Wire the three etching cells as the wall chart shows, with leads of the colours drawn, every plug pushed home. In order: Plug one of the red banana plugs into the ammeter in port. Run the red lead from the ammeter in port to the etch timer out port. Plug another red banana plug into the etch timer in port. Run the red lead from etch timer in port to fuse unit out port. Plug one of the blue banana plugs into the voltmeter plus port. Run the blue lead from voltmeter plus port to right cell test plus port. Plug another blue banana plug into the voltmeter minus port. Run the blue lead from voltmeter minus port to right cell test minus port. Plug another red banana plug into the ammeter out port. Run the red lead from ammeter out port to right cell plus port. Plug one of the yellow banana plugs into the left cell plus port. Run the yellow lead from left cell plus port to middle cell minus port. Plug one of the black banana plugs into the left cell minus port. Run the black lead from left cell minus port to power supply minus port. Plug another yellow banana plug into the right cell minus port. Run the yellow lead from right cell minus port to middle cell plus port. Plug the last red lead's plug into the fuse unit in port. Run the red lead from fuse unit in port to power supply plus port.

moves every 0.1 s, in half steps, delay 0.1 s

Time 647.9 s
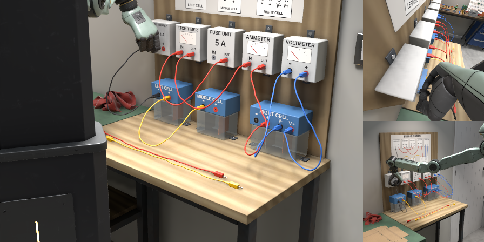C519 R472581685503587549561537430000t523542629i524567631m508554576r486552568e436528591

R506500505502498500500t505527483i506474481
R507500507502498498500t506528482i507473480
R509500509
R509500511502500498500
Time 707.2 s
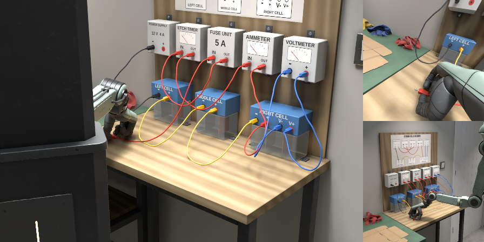C519 R444647632467593518547500588009t522536629i524577631m508552589r486548580e428592511

hold
R500506498
hold
Rt499501501i500498500
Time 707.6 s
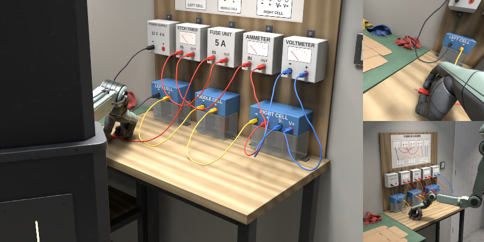C519 R444647632467593518547500588008t523537628i524576630m508552589r486548580e428592511

Rt499504501i500495500
hold
Ri500495500
Ri500495500
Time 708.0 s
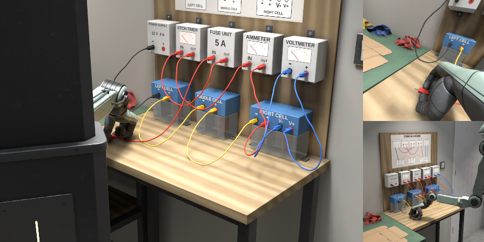C519 R444647632467593518547500588004t523539628i524572630m508552589r486548580e428592511

Ri500495500
Rt499499500i500498500
Rt500505498i501495497m500500499r500500498
Rt501512494i502489493m500500496r500500496
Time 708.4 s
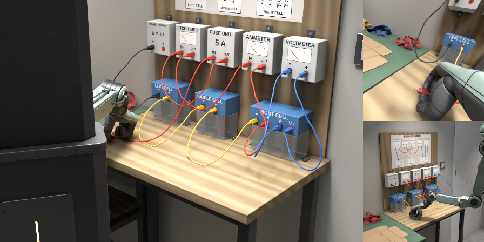C519 R444647632467593518547500588002t523540628i524568631m508552589r486548580e428592511

Rt501517492i503485491
Rm500500496r500500496
R500498498t501517492i503484491m500500496r500500497
R500488500498502500500m500500496r500500497
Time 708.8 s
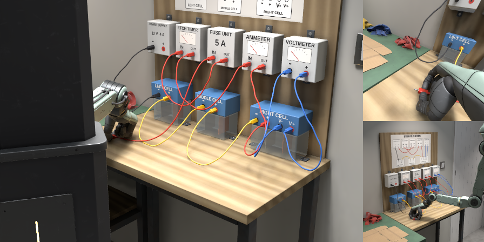C519 R444647632467593518547500588000t523542627i526567630m508553585r487548575e428592511

R503462506498506502500t502515493i502485491m500500496r500501497
R509438511498514504500t502510495i502488493m500500496r500501497
R516424518495528508500t502508497i502491495m500500496r500501497
R522418526495540512500t502510496i502489494m500500497r500501497
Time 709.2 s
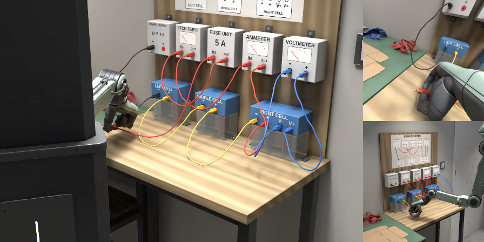C519 R445638634466592519555502584000t522542628i525568631m508553579r486549571e428592512

R525422533493548513500t502511495i502488493m500501498
R525432533493550513500t502513494i503486492r500501498
R525440531493548513500t502515493i503485491m500501499r500502499
R525444527495548514500t502517491i501484489
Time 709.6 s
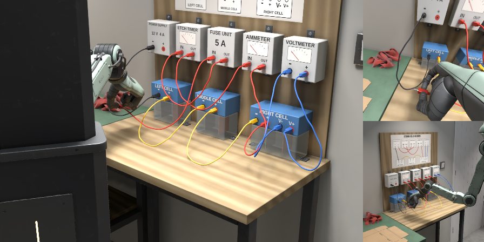C519 R450621641465590528580513559000t523542628i528567631m508554576r486550568e429590521

R524448524495550512500i500484489
R520452522495550510500
R520454520495548510500
R520454520497548512500
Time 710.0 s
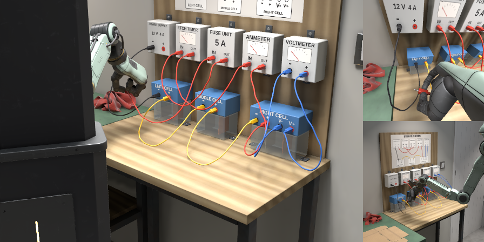C519 R456610646470588537594522524000t522542628i526567631m508554576r486552568e430586533

R520454520497550512500
R522454522497550512500
R524452526497550510500
R525452531497548508500
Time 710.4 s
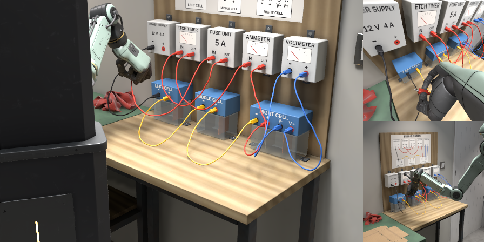C519 R461600651478586546594531487000t522542628i526567631m508554576r486552568e431580546

R527452535497548508500
R528454539497550508500
R532454543497548506500
R536456546497546506500t504516492
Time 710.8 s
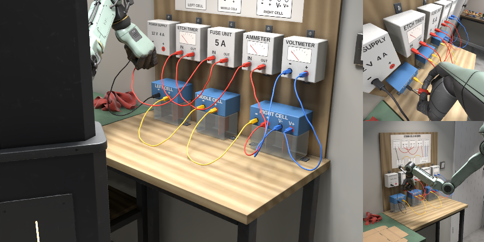C519 R468589660491586551580536453000t522542628i526567631m508554576r486552568e433568562

R538462546497538506500
R536472544498528504500
R529484535500516502500
R522492524500506500500
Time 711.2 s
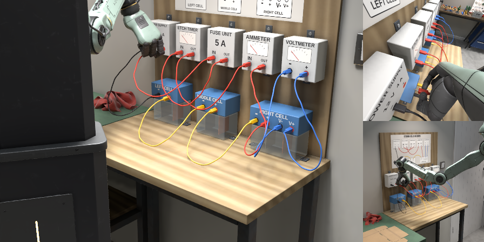C519 R476582670502587550564538433000t523542628i526567631m508554576r486552568e437551578

R511496511
Rt503513494i502487492r500500499
Rt503509496i501491494m500501499
Rt501506497i498492495
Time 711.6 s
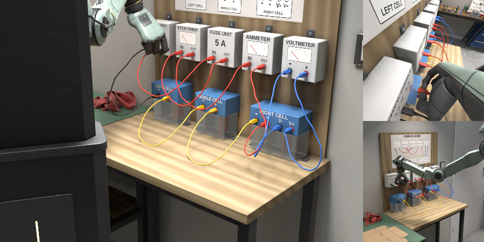C519 R478581672502587550563537432000t524542628i528567631m508554576r486552567e439546581

R500500500i497492495
Rt501507497i500492496m500499500
hold
hold
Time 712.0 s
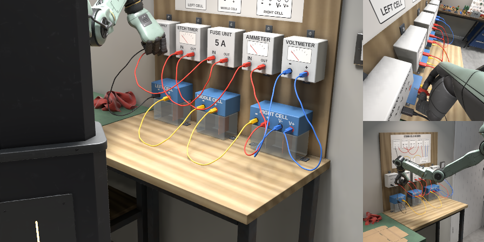C519 R478581672502587550563538432001t524541628i525567631m508554575r486552567e439546581

hold
hold
hold
hold
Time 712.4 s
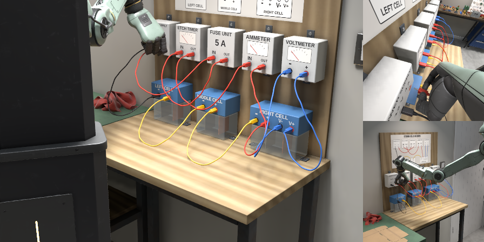C519 R478581672502587550563538432001t524541628i525567631m508554575r486552567e439546581

hold
hold
R500500500500496500500
R502500500502490498500
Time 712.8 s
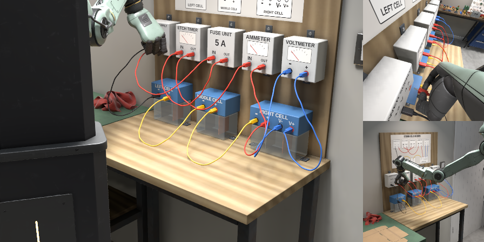C519 R478581672502587550564538432001t524541628i525567631m508554575r486552567e439546581

R506500501502488498500
R506500501502486498500
R504500504502490498500
R506502505
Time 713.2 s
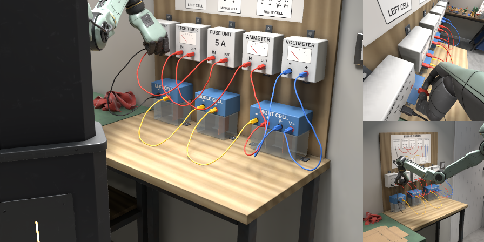C519 R479581672498586551570538439001t524541628i525567631m508554575r486552567e439549579

R505500507
R505500507
R505500507
R506498505
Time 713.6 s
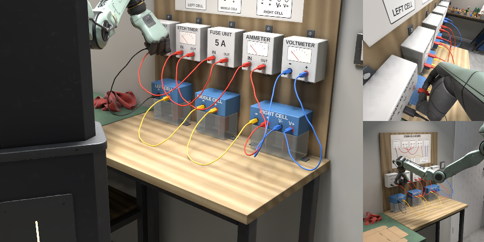C519 R480582674498586552570538440001t524541628i525567631m508554575r486552567e440548580

R504498504
R504500504
R505500507t501508497m500500501r500500501
R507498509t501510496i502491495
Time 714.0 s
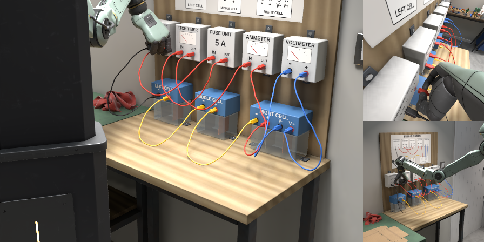C519 R481582675498586551570538440001t524541628i525567631m508554575r486552567e440547580

Rt501512495i502489494
R506500505t502514494i503487492
Rt502515493i503486491
Rt503517491i503483489
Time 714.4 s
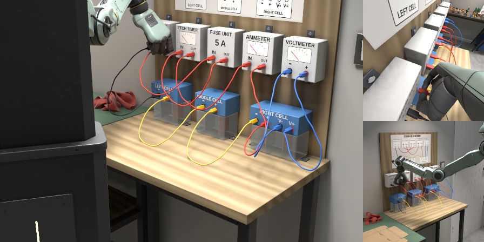C519 R482582675498586551570538440000t523542628i527567631m508554576r486552568e441546581

R502500504
hold
hold
hold
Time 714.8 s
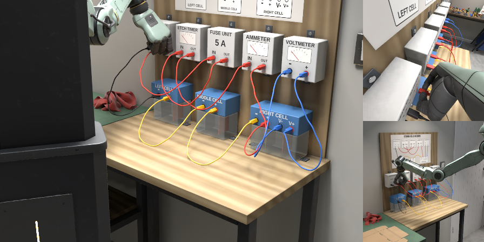C519 R482581676499586552570538440000t523541628i524567631m508554576r486552568e441545581

hold
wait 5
R502500502t503520489i504481487
R504500504t504525485i506476483
R505500507t504526484i506475482
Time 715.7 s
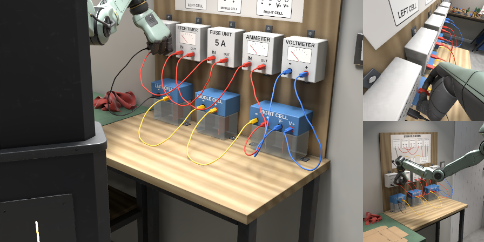C519 R482581676498586552570538440000t523542628i525567631m508554576r486552568e441545581

R507500509t504528484i506474481
R509500511502502498500
R509500513t505528483
R511500513
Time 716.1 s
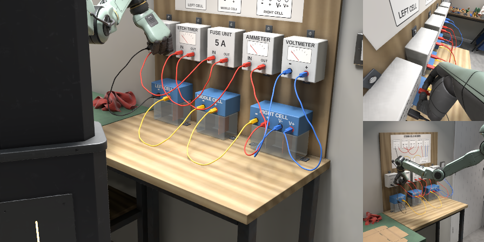C519 R482581676499585552570537440000t523542629i524568631m508554576r486552568e441545581

R513500513
R513498513502502500500
R513498513
hold
